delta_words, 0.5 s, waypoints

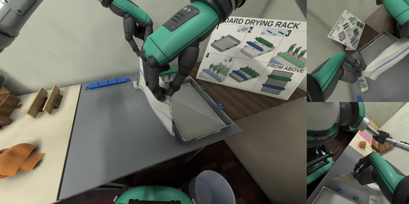R 23 149 152, -1 100 0, -95 -1 -30, 0, tips 18 39 123, 23 55 124, 4 45 125, -10 43 56, -22 42 51. L -41 148 340, -1 100 -1, -95 -1 -30, 0, tips 13 -40 122, 25 -48 125, 5 -54 123, -10 -43 56, -22 -42 51. Base. Head 1 32. Camera 369, -1 76 65, 100 1 0

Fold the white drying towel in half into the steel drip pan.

R right 80 down 13 away 26 tipaway 0 open 1t499510496i499495498m501494496r500500500l501499501 L right 80 down 13 away 26 tipaway 0t503490497i496509496m501500500r500500500l501500500 B500500500 E498499
